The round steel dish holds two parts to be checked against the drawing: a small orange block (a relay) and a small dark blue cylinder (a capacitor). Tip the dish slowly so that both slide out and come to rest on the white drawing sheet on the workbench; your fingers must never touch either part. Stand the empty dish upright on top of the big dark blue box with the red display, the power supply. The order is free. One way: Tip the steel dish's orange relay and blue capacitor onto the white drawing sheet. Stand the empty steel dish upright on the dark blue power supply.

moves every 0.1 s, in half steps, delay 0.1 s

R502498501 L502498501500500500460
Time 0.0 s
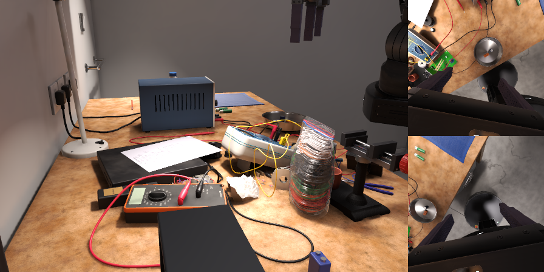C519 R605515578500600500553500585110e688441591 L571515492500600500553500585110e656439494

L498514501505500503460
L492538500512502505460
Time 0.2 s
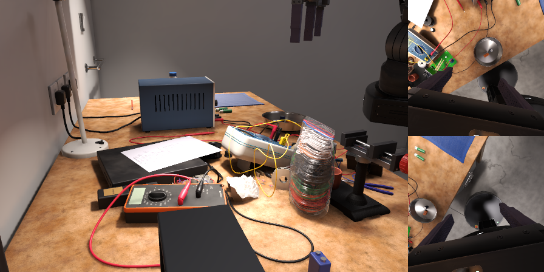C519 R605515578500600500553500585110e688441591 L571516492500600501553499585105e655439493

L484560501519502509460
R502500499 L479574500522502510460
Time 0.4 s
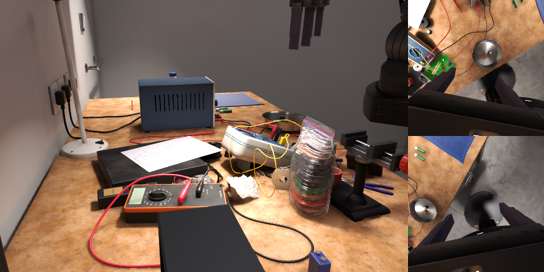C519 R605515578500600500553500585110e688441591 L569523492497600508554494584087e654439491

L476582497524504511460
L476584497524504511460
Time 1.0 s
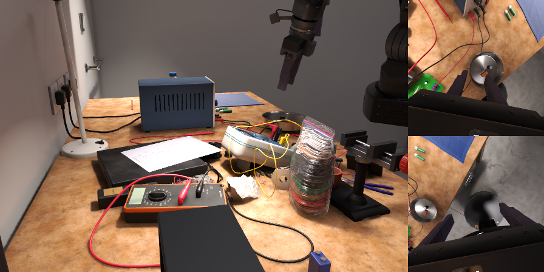C519 R604515578500600500553500585110e688441591 L561551491486592536559478578033e640442480

L485562505522502512500
L490550507520502511500
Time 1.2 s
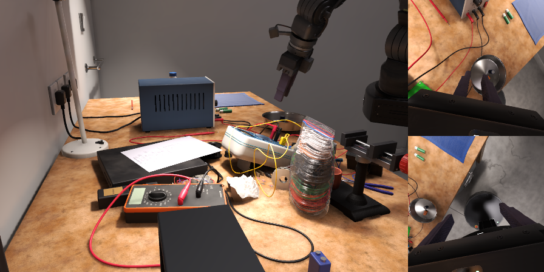C519 R604515577500600500553500585110e688441591 L559558492483588545560473575027e634445476

L492538509517502507500
L495528510514502506500
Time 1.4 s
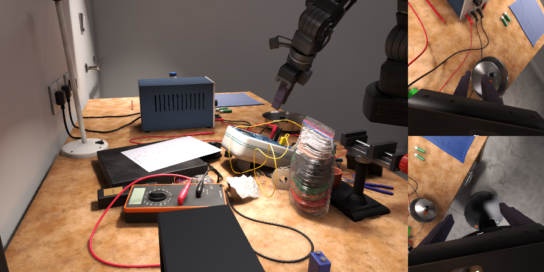C519 R604515577500600500553500585110e688441591 L558563493481584551562470573027e630447473

L498516509510500505500
hold
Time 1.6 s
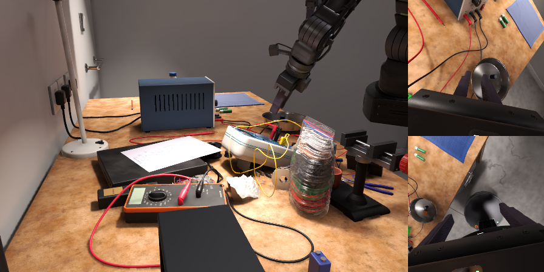C519 R604515578500600500553500585110e688441591 L557565494480582554563468571027e628448472

L502498501
hold
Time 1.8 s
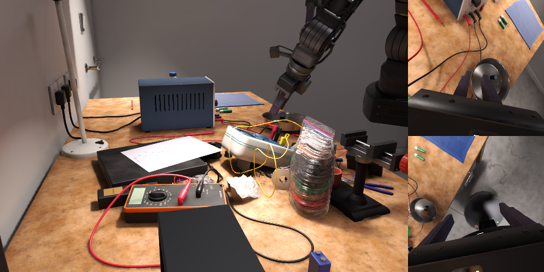C519 R604515578500600500553500585110e688441591 L557565494479581554562468571027e628448472

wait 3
L505496503
hold
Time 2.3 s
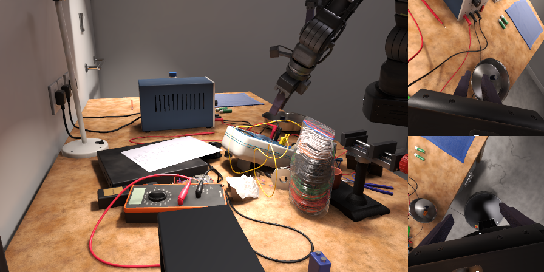C519 R604515577500600500553500585110e688441591 L557565494480581554562468571027e628448472

hold
L502502501
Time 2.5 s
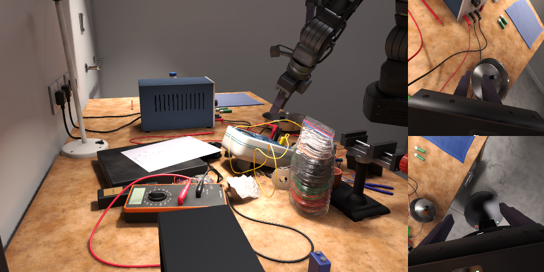C519 R604515578500600500553500585110e688441591 L557565494479581554562468571027e628448472

L502518508
L502536514
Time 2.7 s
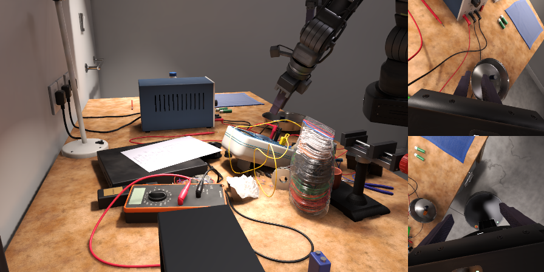C519 R604515578500600500553500585110e688441591 L557566494479581554562468571027e627449471

L501544516
L501542516
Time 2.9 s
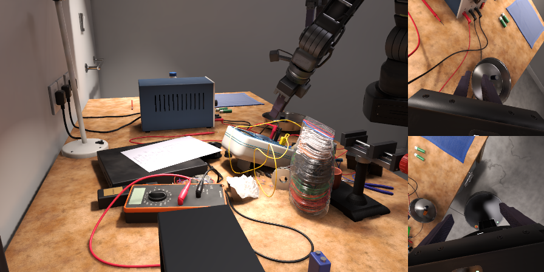C519 R604515578500600500553500585110e688441591 L557571496480581555563468571027e624451470

L500536515
L499530511
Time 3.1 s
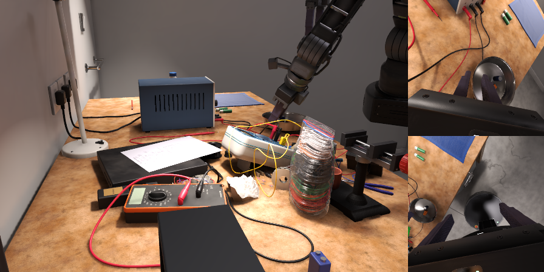C519 R604515577500600500553500585110e688441591 L557575498480581555563468571027e621453469

L500522508
L500514506
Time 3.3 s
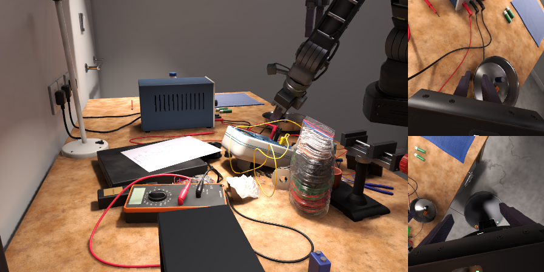C519 R604515578500600500553500585110e688441591 L557579499480581555563468571027e619454468

L501506504
hold
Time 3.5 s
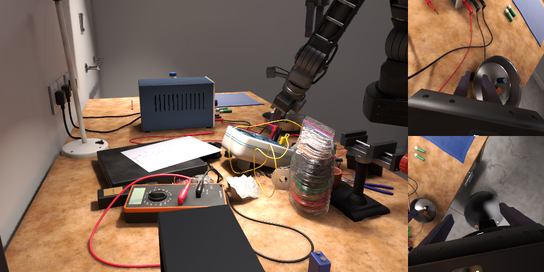C519 R604515578500600500553500585110e688441591 L556580499480581555562468571027e618455467

hold
L502498499500500500473
hold
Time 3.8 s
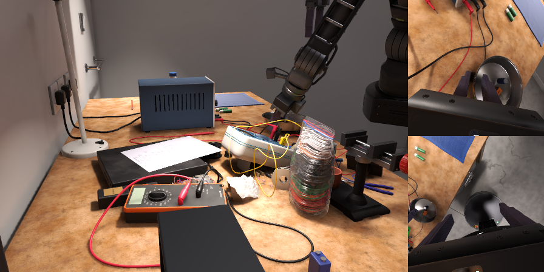C519 R604515578500600500553500585110e688441591 L556580499480581554562468571027e618455467

hold
hold
hold
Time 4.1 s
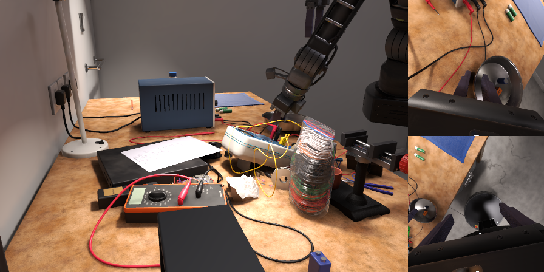C519 R604515578500600500553500585110e688441591 L556580499480581554562468571025e618455467

hold
L502498501
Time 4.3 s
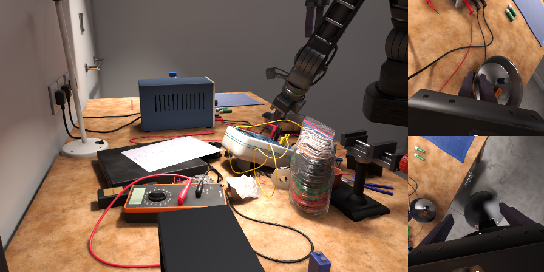C519 R604515578500600500553500585110e688441591 L556580499480581554562468571008e618455467

hold
L504494501
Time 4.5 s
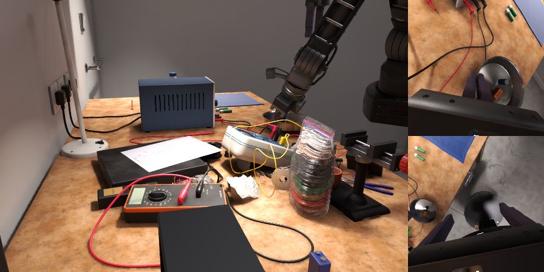C519 R604515578500600500553500585110e688441591 L556580499479582554562468571006e618455467

L501482498
L498466492500498500500
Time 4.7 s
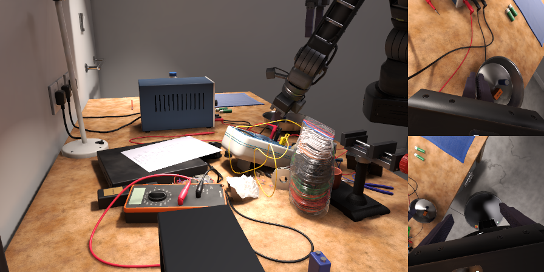C519 R604515578500600500553500585110e688441591 L556580499480582554563468571006e619454468

L490450482500494500500
L484438469502488499500
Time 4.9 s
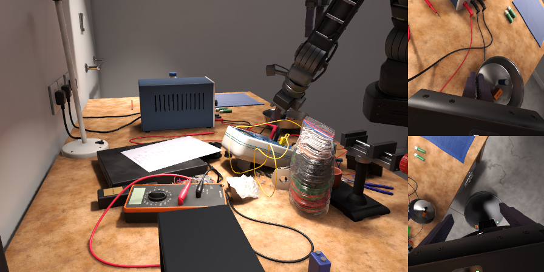C519 R604515578500600500553500585110e688441591 L555576498479582553562469572006e622452469

L474432449501482502500
L467430433499476502500
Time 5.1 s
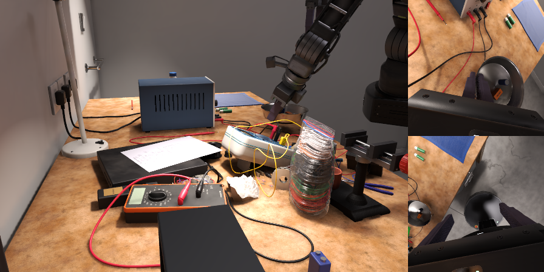C519 R604515578500600500553500585110e688441591 L553569493476582552558469575006e626449471

L463434419499470502500
L459440414499466504500
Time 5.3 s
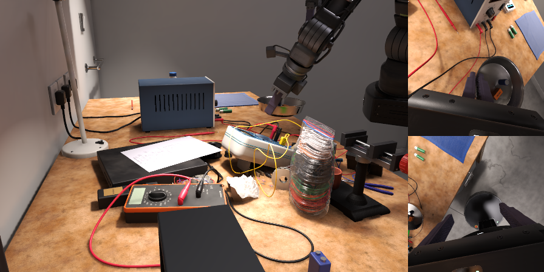C519 R604515578500600500553500585110e688441591 L549561485470582549550470581006e629448472

L458448410499464504500
L458452410499462502500
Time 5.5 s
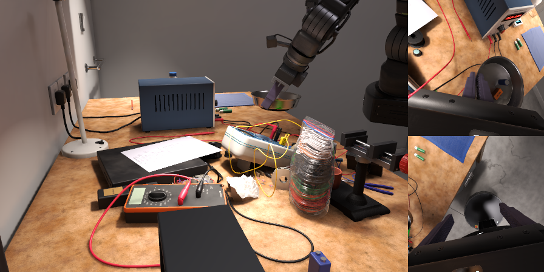C519 R604515578500600500553500585110e688441591 L544556476462582544539471587006e631447472

L456460411499462502500
L457466413498462501500
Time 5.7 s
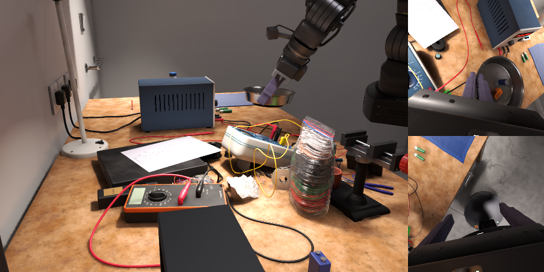C519 R604515578500600500553500585110e688441591 L539551466456582537526472592006e631447472

L458472410500462500500
L459476412501462502500
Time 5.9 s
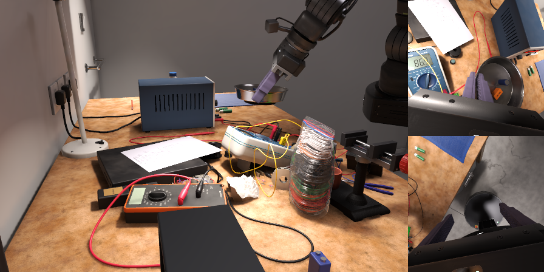C519 R604515578500600500553500585110e688441591 L534548456451582530513473595006e630448471

L457480415501462502500
L457482415500462500500
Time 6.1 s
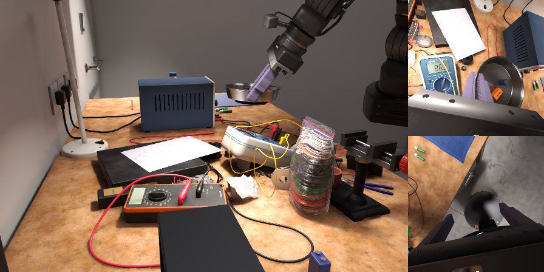C519 R604515577500600500553500585110e688441591 L529546446447582522499473596006e627449470

L455486413500464500500
L453492414501462502500e471526473
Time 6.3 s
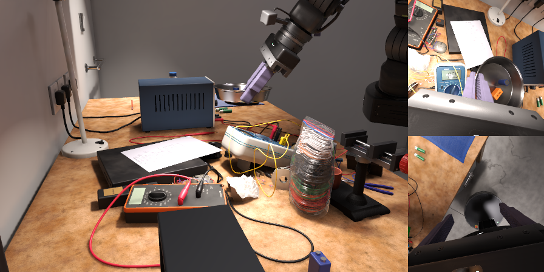C519 R604515578500600500553500585110e688441591 L524545436445582514485473595006e624452468

L453498414501462502500
L450500411499462502500
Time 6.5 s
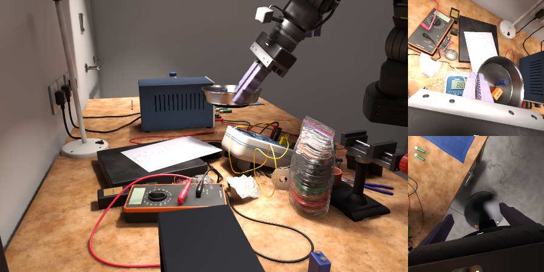C519 R604515578500600500553500585110e688441591 L518545427443582506471473592006e621455465

L444508412494464502500
L444516411490466501500
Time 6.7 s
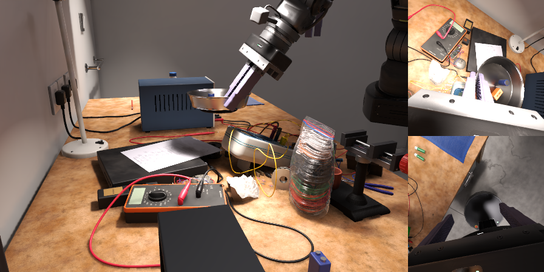C519 R604515577500600500553500585110e688441591 L512545417443582497458474587006e615460463

L445522416488470502500
L451528427489476499500
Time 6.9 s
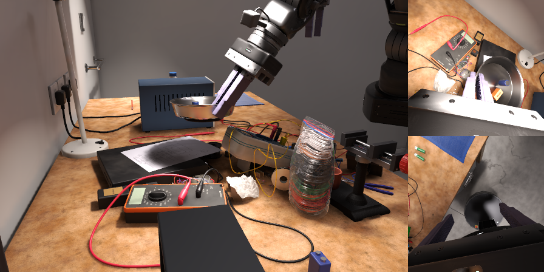C519 R604515578500600500553500585110e688441591 L506548407444582486448478582006e608466462

L459532439492484500500
L467532454494490502500
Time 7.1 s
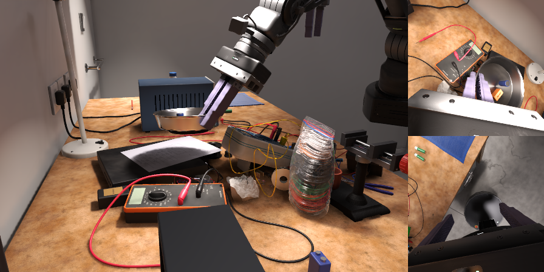C519 R604515578500600500553500585110e688441591 L500552399447582479441482578006e602473461

L477530465496494501500
R504498501 L484524476
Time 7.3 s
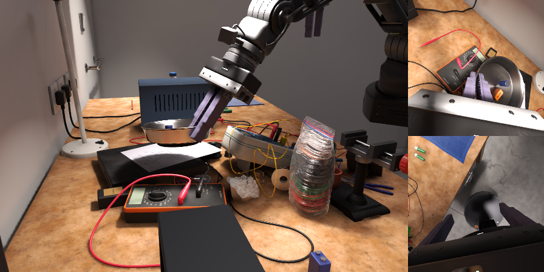C519 R604515578500600500553500585110e688441591 L496556394447581475438483577006e598479460

L494512487
L501500498499500502500
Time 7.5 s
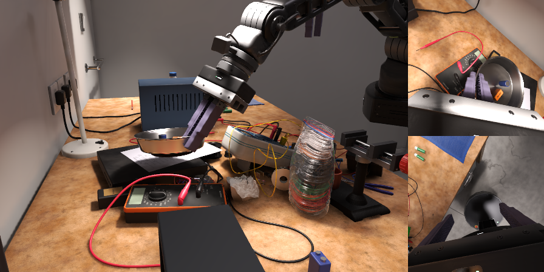C519 R604515578500600500553500585110e688441591 L495559392448581474438484576006e597483458

hold
hold
